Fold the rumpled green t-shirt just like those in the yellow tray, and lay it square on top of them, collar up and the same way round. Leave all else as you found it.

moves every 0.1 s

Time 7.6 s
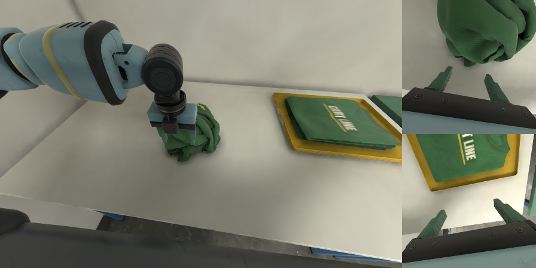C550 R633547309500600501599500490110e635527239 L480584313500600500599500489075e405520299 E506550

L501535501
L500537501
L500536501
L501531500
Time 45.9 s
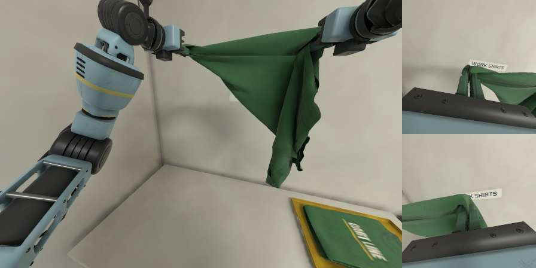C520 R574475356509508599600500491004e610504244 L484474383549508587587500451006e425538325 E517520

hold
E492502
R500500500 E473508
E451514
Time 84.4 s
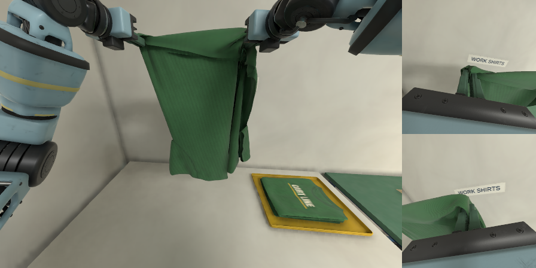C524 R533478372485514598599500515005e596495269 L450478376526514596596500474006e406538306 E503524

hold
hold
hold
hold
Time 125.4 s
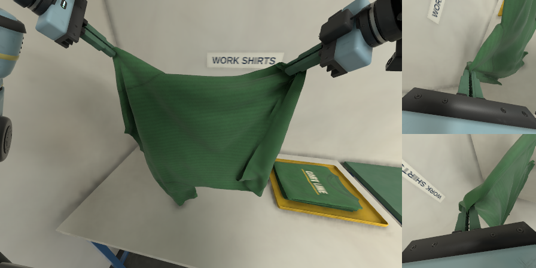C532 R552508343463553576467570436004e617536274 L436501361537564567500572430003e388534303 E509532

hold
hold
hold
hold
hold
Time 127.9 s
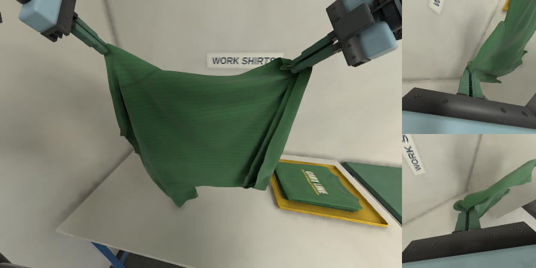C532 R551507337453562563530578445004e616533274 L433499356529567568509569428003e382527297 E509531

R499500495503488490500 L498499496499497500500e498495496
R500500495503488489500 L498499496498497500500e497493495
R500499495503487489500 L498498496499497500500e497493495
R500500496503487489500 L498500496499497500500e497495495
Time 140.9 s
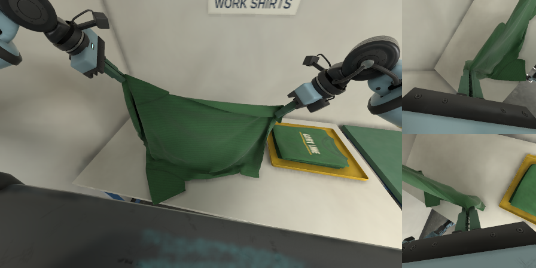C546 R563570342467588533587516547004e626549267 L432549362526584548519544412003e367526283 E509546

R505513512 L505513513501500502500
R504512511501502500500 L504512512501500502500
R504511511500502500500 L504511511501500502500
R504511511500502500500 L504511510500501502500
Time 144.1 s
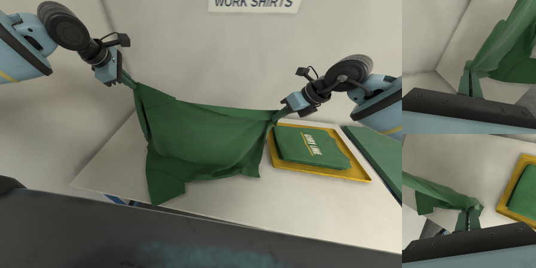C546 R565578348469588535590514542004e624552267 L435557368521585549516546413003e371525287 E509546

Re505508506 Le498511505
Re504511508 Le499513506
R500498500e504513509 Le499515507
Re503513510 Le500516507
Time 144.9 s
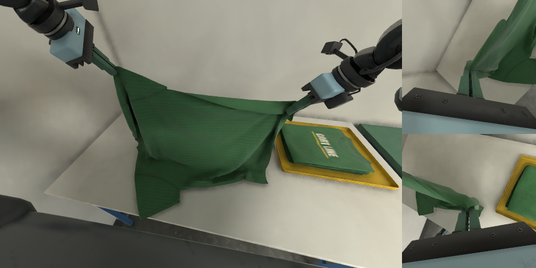C546 R563558332470588536590514542004e624545260 L433538353522584549516547413003e368521278 E509546

R500499501e499515511 L500499500e504517508
Re498515510 Le504517508
Re498512508 L500500500e504514507
R500500500e499510507 Le504511505
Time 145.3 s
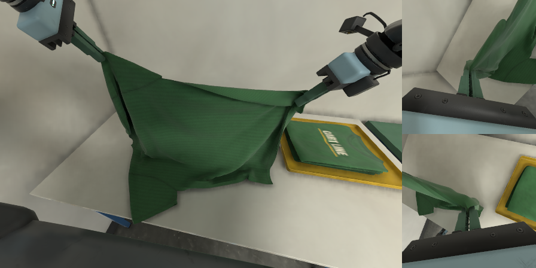C546 R562548327469588536590514542004e623541259 L432528348521584549516547413003e369518276 E509546

Re498512508 Le505512506
Re497512508 Le505513506
Re497510507 L500500500e505511505
Re497509506 Le505510505
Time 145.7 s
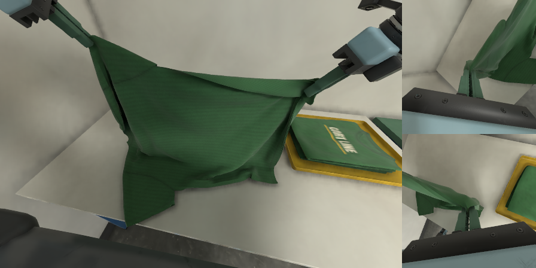C546 R562539324470588536590514542004e621537259 L431519345521584549516547413003e371514275 E509546

R500501500e498507505 Le505508504
Re498505504 Le504506503
L500501500
Re499503502 L500501500e502502501
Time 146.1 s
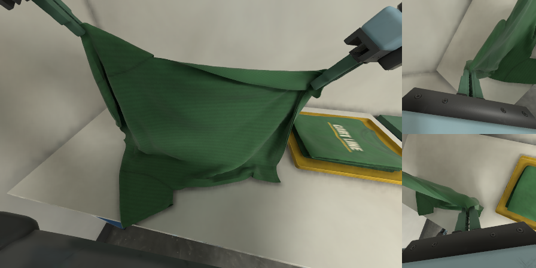C546 R561534322470588536590514542004e620535260 L431514343522584549516547413003e372512275 E509546

hold
hold
hold
hold
hold
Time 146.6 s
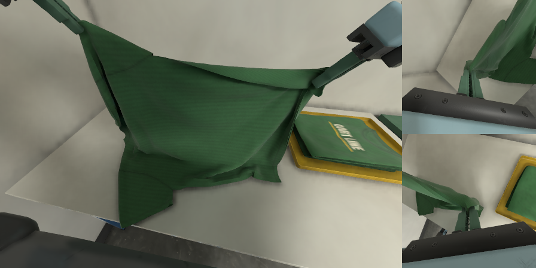C546 R561533322470588536590514542004e620534260 L431513343521584549516547413003e372511275 E509546

hold
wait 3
B502500500
B511500500
B526500500
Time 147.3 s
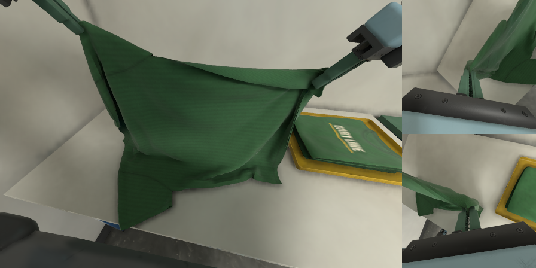C545 R561533322470588536590514542004e620534260 L431513343522584550516547413003e372512275 E509546

B540500500
R501503506499500501500 B545500500
R501502504 B541500500
B528500500
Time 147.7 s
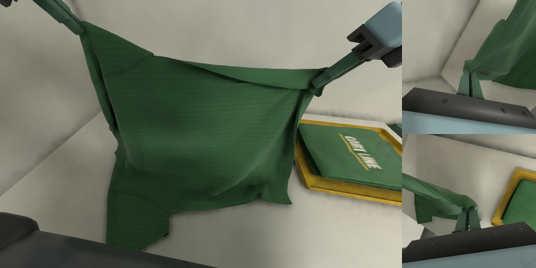C546 R561534322469588535590515542004e619534257 L431513343521585549516546413003e372511272 E509546

L499497495500500500500
hold
hold
hold
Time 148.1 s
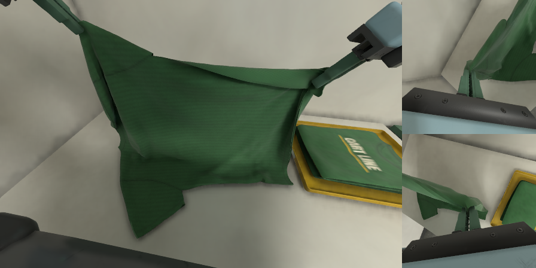C546 R562533322469588536590515542004e620534261 L431513343521585549516546413003e373511276 E509546

hold
hold
hold
hold
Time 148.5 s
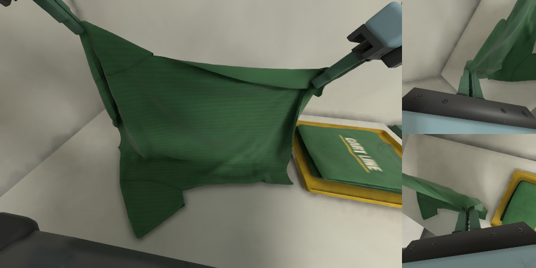C546 R562533322469588535590515542004e620534260 L431513343521585549516546413003e373511275 E509546

hold
hold
hold
hold
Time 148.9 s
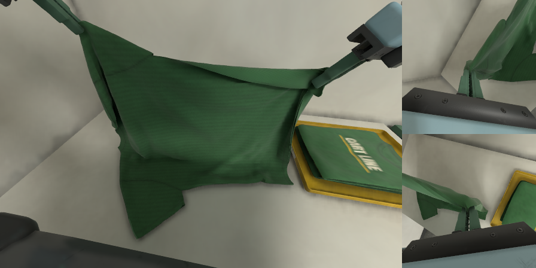C546 R562533322469588535590515542004e620534260 L431513343521585549516546413003e373511275 E509546

hold
hold
hold
hold
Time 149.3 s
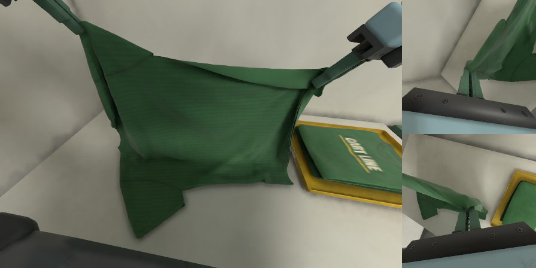C546 R562533322469588535590515542004e620534260 L431513343521585549516546413003e373511275 E509546

hold
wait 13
L500501500
R500503502 L500504503
R500506505 L500507505
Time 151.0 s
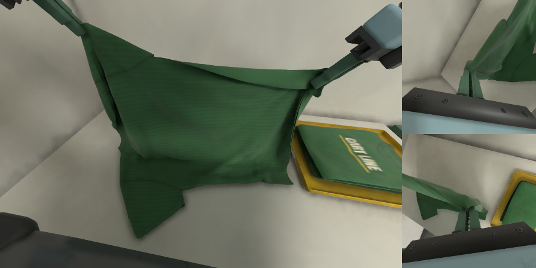C546 R562534323469588535590515542004e620535260 L431514344521585549516546413003e373512275 E509546

R500508507501501500500 L500509507e500508505
R500508507 L500510508501500501500e500510506
R500509507 L500511509
R500510508500501500500 L500512509
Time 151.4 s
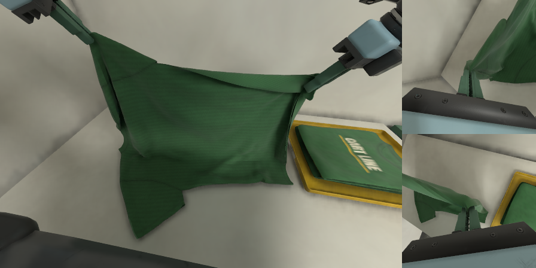C546 R561538326469588536590514541004e620537260 L431519348521585549516547413003e373515277 E509546

R500510509501502500500 L499513510501500500500
R500511510 L499514511
R500512510501502500500 L500515511501500501500
R500513511501502499500 L500515512
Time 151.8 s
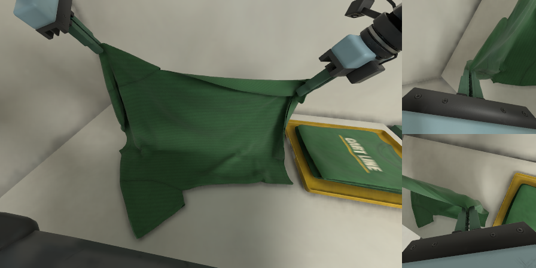C546 R561543331470587538591514539004e619539261 L431526352520584550515548414003e373518278 E509546

R500514511 L500516513501500501500
R500514512501501500500 L500517514502500501500
R500514513501502500500 L500518515
R500514513501502500500 L500518515501501501500
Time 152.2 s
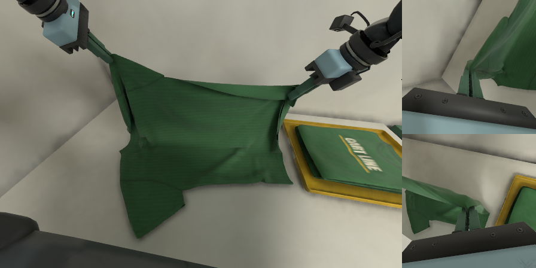C546 R561550336472587540592513537004e618542262 L431533359519584552515550414003e373521280 E509546

R500515513501502500500 L500518515
R500516513502502500500 L500519516502500500500
R500516514 L499519516502500501500
R500516515502502500500 L499519516502500502500e503503504
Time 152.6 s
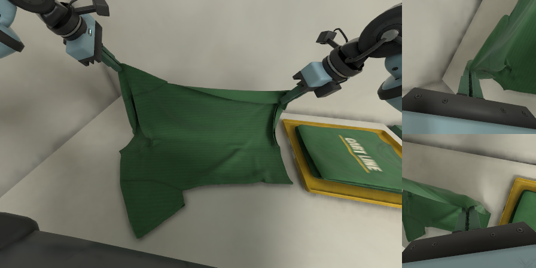C546 R561557343472586542593512535004e617545264 L431542366518583553513551415003e374524282 E509546

R499516515502502500500 L500520518
R499517515502502500500 L500519518502499501500
R499517516502503500500 L499520518502499502500
R500516516502503500500 L499520519502500502500
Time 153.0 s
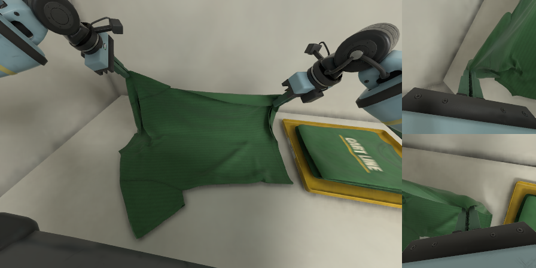C546 R561564349474585546594512532004e615549265 L431551374516582555513554417003e376526285 E509546

R499516516502502500500 L499520519502500502500
R499517516502502500500 L499520519503499502500
R500517516502503500500 L499520519503499502500
R499517516502503500500 L500520519502500502500
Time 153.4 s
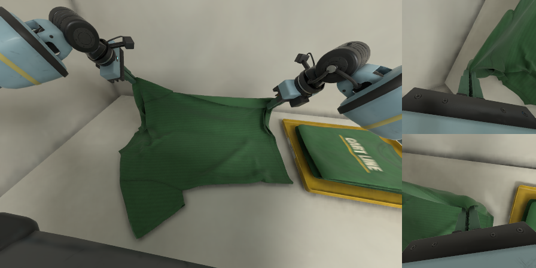C546 R561571357476584549595511529004e612552268 L431560382513580558512557419003e379530289 E509546

R499518517502502500500 L500520520502500502500
R499517517503502500500 L499520520502499502500e509504507
R499516517503503500500 L499520519502499502500
R500516517502503500500 L500519519503500502500
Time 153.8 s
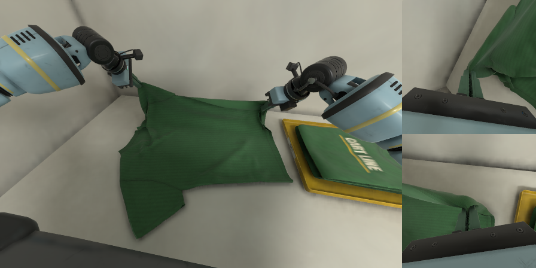C546 R560579364477582552596510526004e609555270 L431569391510579560510559420003e384532293 E509546

R499516517502502500500 L500520519
R500516518503502499500 L500519520502499501500
R499516519503502499500 L500518522502499501500
R500516519503502499500 L500518523502500501500
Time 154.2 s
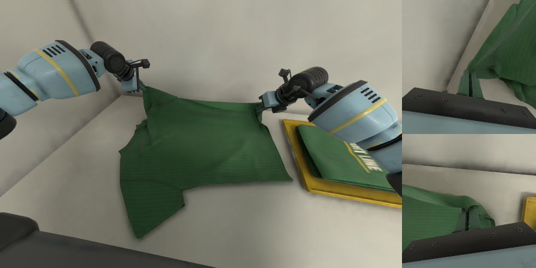C546 R560586373479580556597509523004e604558273 L431577401509578562510561422003e390536297 E509546

R499515519503502499500 L500517522503499501500
R500514519502503499500 L500517521503499502500
R500514518502503499500 L500517520
R500514517503502499500 L500517518502499501500
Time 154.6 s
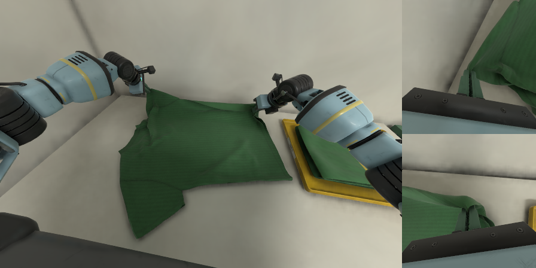C546 R560593381483579559598507520004e597560276 L431585410507576564509564423003e399541302 E509546

R500513515503502499500 L500517515
R500512514502502499500 L500516512502500501500
R500512512502502499500 L500515509502500501500
R501512509502502499500 L500516506
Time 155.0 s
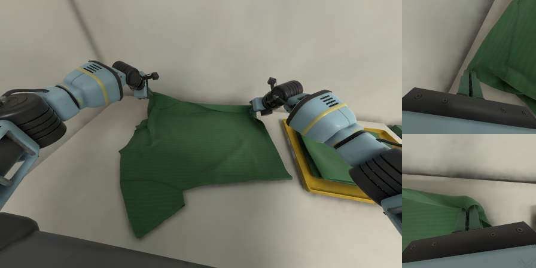C546 R560599387485577562598505518004e592561279 L431593415506575566509566425003e405546304 E509546

R501511507 L500516503
R501511505501500500500 L500516500500500501500
R501510504 L499516499e501503499
R501509504 L499515498499500500500
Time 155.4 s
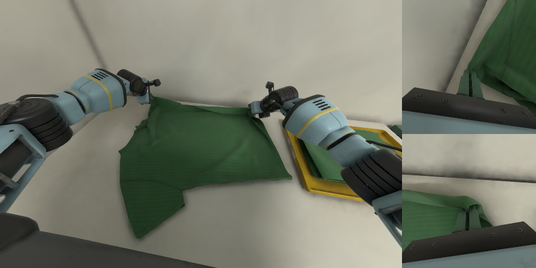C546 R560603389485576563598504517004e589563280 L431600415505575566508566425003e407549305 E509546

R500508503 L499514497
R500508502 L499514496499500500500
R501507502 L499513496499500500500
R501505501 L500510496499500500500
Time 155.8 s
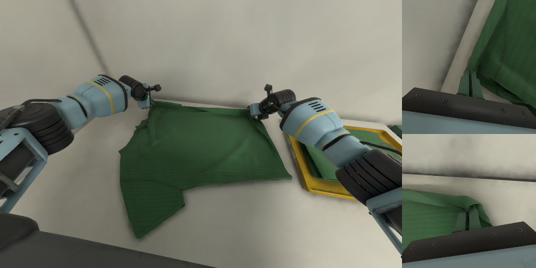C546 R560607390485576563598504517004e587564280 L430606413505576565509564424003e407551305 E509546

R500503501 L500506498
hold
hold
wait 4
R500500500500500500534 L500500500500500500535
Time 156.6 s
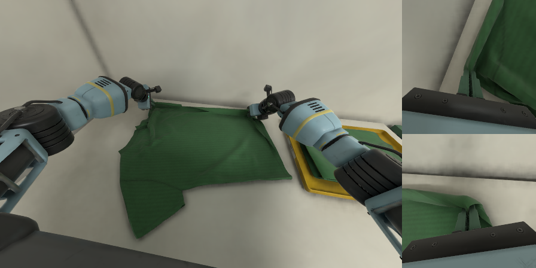C546 R560607390485576563598504517004e586564281 L430607413505576564509564424003e407552304 E509546

hold
hold
hold
hold
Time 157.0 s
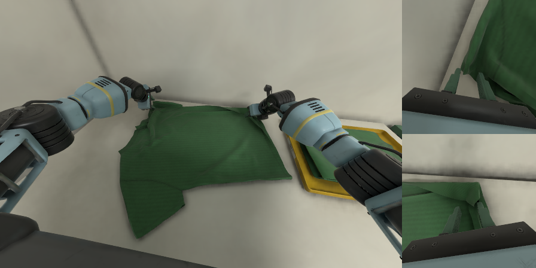C546 R560607390485576563598504517038e586564281 L430607413505576564509564424038e407552304 E509546

hold
hold
hold
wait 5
R501492498 L499492499499500500500
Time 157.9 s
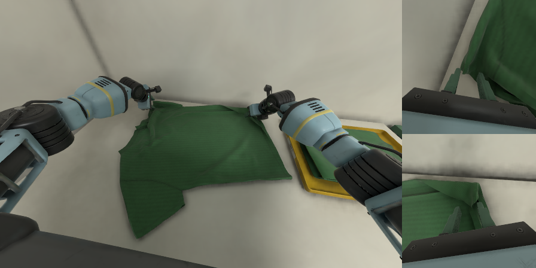C546 R560607390485577563598504517038e586564281 L430606413505576564508564423038e407552304 E509546

R501484497499501500500 L499484498
R502477496 L498477497499500500500
R501474494498501501500 L498476496
R502473493498501501500 L497474494499500501500
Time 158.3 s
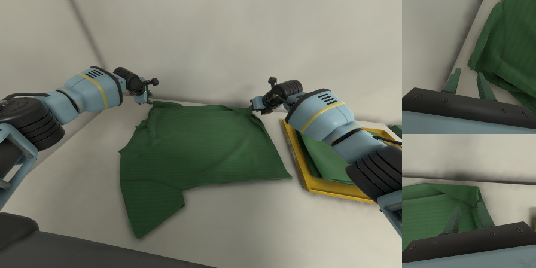C546 R561597388486578561599506516038e590560280 L429596411505577563508563423038e404547304 E509546

R503473492498502501500 L496474493498500501500
R504476489497504501500 L495476492497500500500
R505478487497506502500 L495479490497500499500e489486495
R505480484496508503500 L494481488497500500500
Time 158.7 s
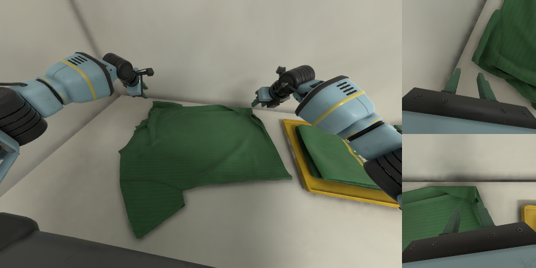C546 R563586383488580559599508508038e595556279 L427586407505580560508560420038e399541302 E509546

R508481482494511504500 L492482485496500500500
R509481479494512504500 L491482482495500500500
R510482476494513504500 L490481480495500500500
R511482473493513505500 L489482478495500500500
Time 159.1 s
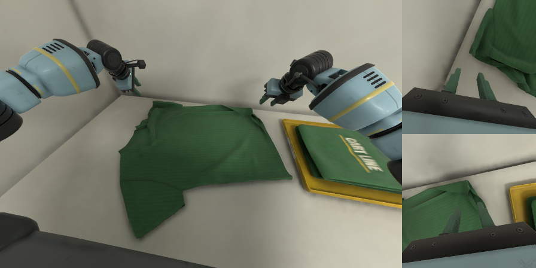C546 R567578373494584553598515488038e601552276 L423577399504584555508554416038e392536298 E509546

R512482470493513505500 L488482476495500500500
R514484467493513504500 L487484473495500499500
R515485465493513504500 L487485470495500499500e477491484
R515486463494513505500e519499485 L486487468495501500500e478491482
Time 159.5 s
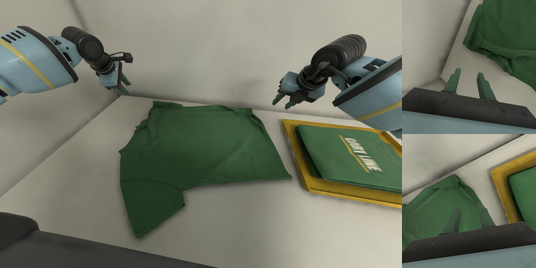C546 R573570358498589546593519467038e609549270 L417571387505587549508548413038e383533292 E509546

R516488461494513505500 L485488467495501500500e478494481
R517491459493513504500 L484491466495500500500e478498480
R517490459493512504500 L485490466495500500500e480497480
R517493459493511504500 L485492465495500500500e480497478
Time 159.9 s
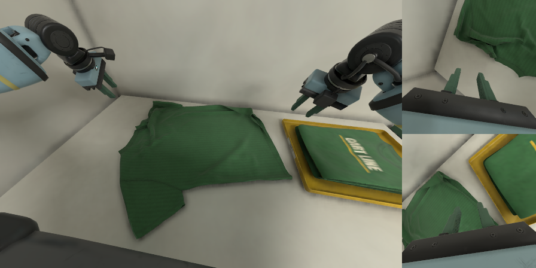C546 R581566340500593538583521448038e618549262 L410566371505590542508542410038e373531283 E509546

R518495459494511504500 L484494465496500500500
R517495460495510504500 L485496466496500500500
R516497461494509503500e519491474 L485498467496500500500
R515498464495509503500e518490473 L486498470496500499500
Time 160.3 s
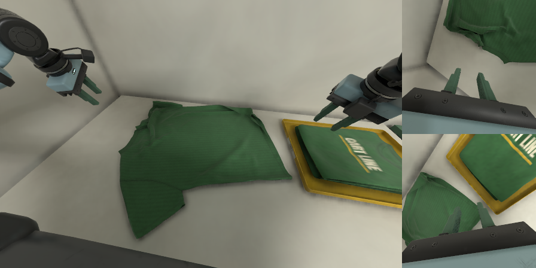C546 R588564322501595531573521435038e627547251 L403564356505592538508537408038e364532272 E509546

R514499467496508503500e515495475 L488498473496500499500
R512500471496506503500e512498478 L490499476
R510500477497505502500 L491500480498500500500
R505500487498503501500 L495500489
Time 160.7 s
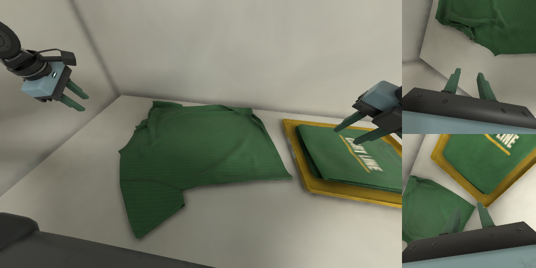C546 R593563311500596527566520427038e633545240 L399563347506594535508534406038e359533265 E509546

L498501497
hold
hold
B499500500
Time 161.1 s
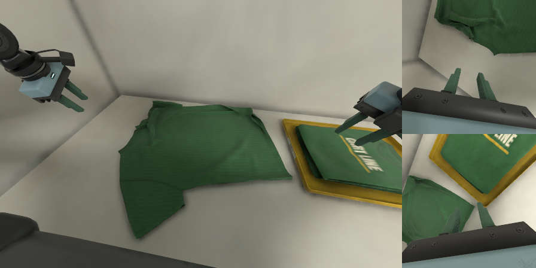C546 R593563310500597526566520427038e633545239 L399563346506594534508534406038e359534264 E509546

B490500500
B476500500
R500498496 B462500500
B452500499
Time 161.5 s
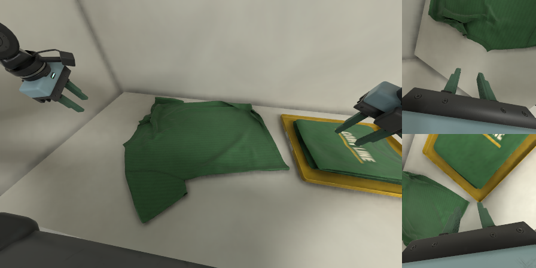C546 R593563310500597526566520427038e633545242 L399563346506594534508533406038e359534266 E509546

L500498497 B448500499
B453500500
B464500500
B480500500
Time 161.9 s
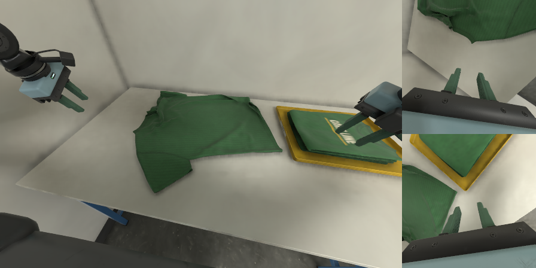C546 R593563310500596527566520427038e634545242 L399563347506594535508534406038e359534266 E509546

hold
hold
hold
hold
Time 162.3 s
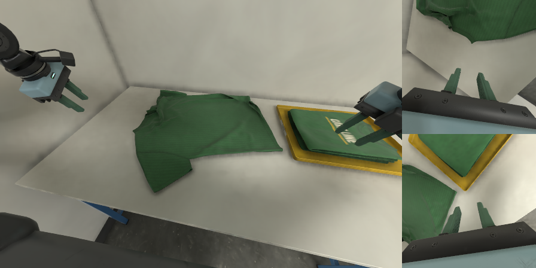C546 R593563310500597526566520427038e633545239 L399563346506594534508534406038e359534263 E509546

hold
hold
hold
R499504504499502500500 L506504496499500500500
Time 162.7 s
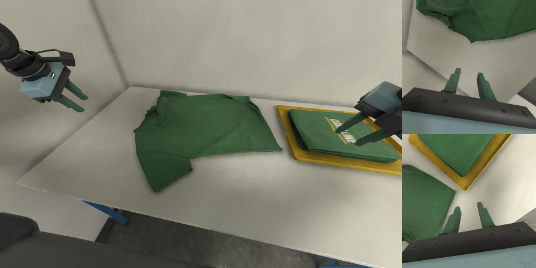C546 R593563310500597526565520427038e633545239 L399563346506594534508534406038e359534264 E509546

R497507506499504500500 L512507490498501500500
R496510509498505501500 L517510488497502501500
R496512510497506501500 L520512486497502501500
R495514512497507501500 L523514484496502501500
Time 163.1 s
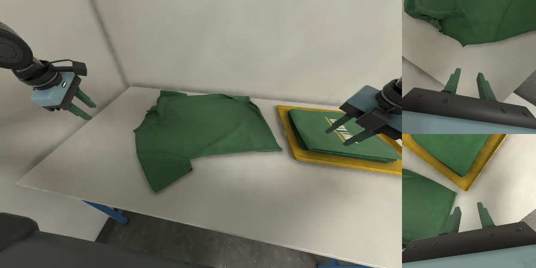C546 R591568315501598522559517421038e631547243 L407568340505595530505530405038e359534264 E509546

R495515513498508501500 L524515481496501501500
R494516514497508501500 L527516480496502501500
R493517515497509501500 L529518479495502501500
R493518516497510501500 L530519478494502501500
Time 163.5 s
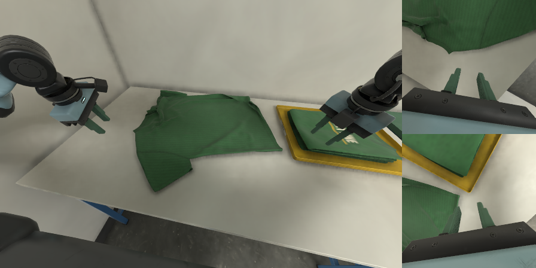C546 R588576321501598517547515413038e627549250 L420576331504597523503523403038e360535267 E509546

R493519516496510501500 L531519477494503501500e507498511
R493519517496510501500 L532519476495503501500e508498513
R493519517497510501500 L532519476495502501500e510498515
R493519517497510501500 L532519476494502501500
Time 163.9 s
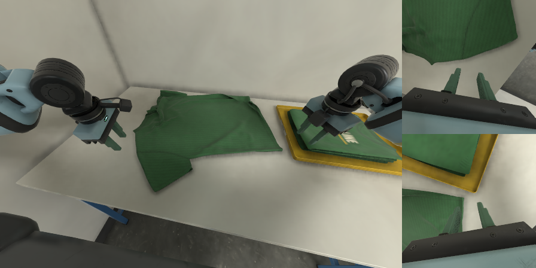C546 R585584329502599511533510406038e622552257 L433584320503599515499515401038e364534273 E509546

R493519516496509501500 L531519477494503501500
R493518516497509501500 L530518477495503501500
R493517516497509501500 L529517478495502500500
R493516514497509501500 L528517479495502500500
